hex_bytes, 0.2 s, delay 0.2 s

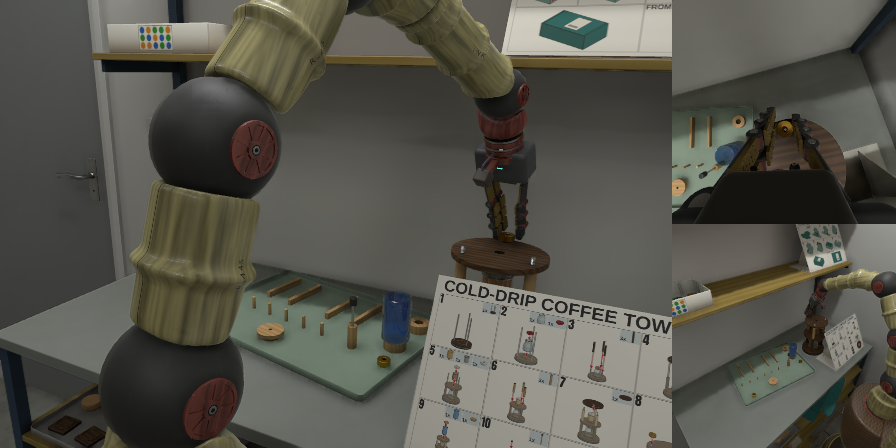R 338 282 965, 26 90 34, 78 1 -63, 25. Base. Camera 1397, 1 28 96, 100 -2 0

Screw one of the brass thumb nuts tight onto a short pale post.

7FD8007F47F87F67E4B53800800800
